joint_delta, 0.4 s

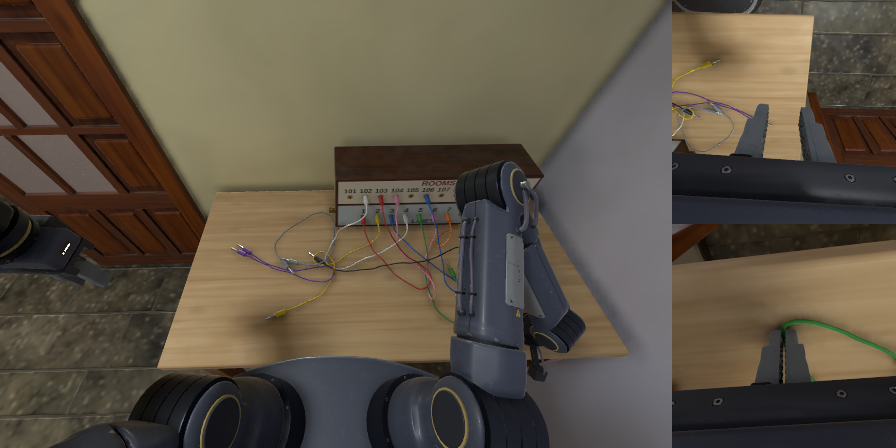R joints 3 66 -74 128 -74 -59 39, 268 -427 17, 26 1 -97, -1 100 1, 3. L joints -6 -26 -19 109 -26 86 -16, 241 389 384, 10 -1 -99, 4 100 -1, 29. Torso joints 587. Base. Head 0 52. Camera 47 0 773, 61 0 -79, 0 -100 0

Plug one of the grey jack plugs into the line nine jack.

R499499499501499500501522
